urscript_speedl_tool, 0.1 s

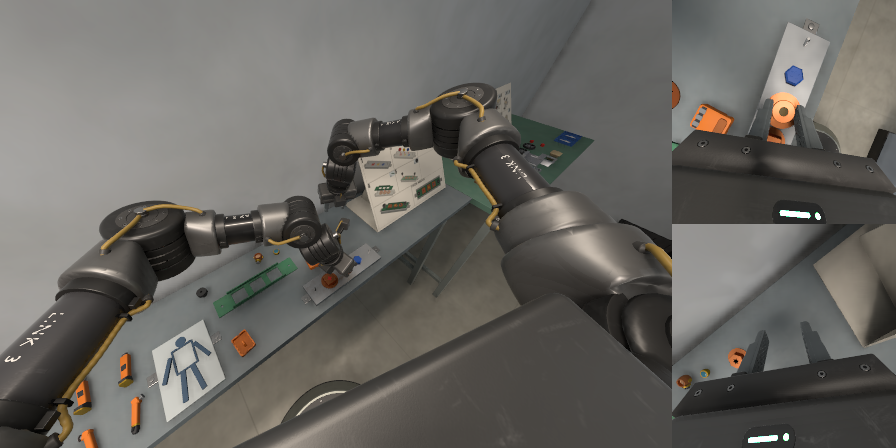R -6 533 561, -9 95 30, 97 1 26, 46. L 25 581 361, 30 90 32, 73 0 -69, 30. Base. Camera 631, 0 74 67, 100 0 0

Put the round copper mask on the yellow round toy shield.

speedl(in_tool([0.000, 0.000, 0.000, 0.00, 0.00, 0.00]), a=5) # right
rq_move(149) # right
speedl(in_tool([-0.016, 0.000, 0.030, 0.00, 0.00, 0.00]), a=5) # left
rq_move(253) # left
set_base([0.000, 0.000, 0.00])
